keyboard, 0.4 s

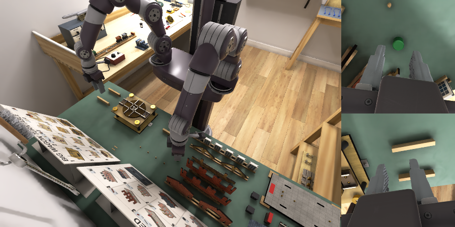R -377 616 678, 0 100 -1, -82 0 57, 35. L 37 682 335, 1 100 1, 8 -1 100, 39. Base. Camera 1508, 1 77 64, 100 -1 0

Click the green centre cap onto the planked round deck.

L> d2 f33
